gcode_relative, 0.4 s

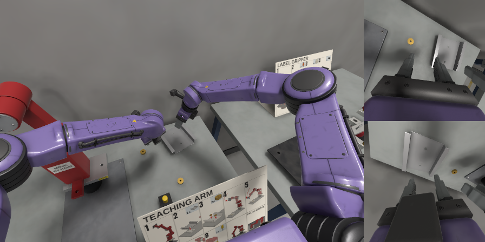R 617 -179 171, 25 21 -95, -71 70 -3, 50. L 563 -32 168, 41 2 -91, 30 -95 12, 50. Base. Head -18 48. Camera 125 -24 746, 64 -21 -74, -31 -95 0

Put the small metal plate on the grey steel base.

T1 G91 G1 X41.5 Y-36.3 Z-58.2 A7.7 B4.1 C-21.2 S50.4
T2 G91 G1 X42.4 Y-49.3 Z-54.3 A0.3 B-4.2 C-0.3 S50.2
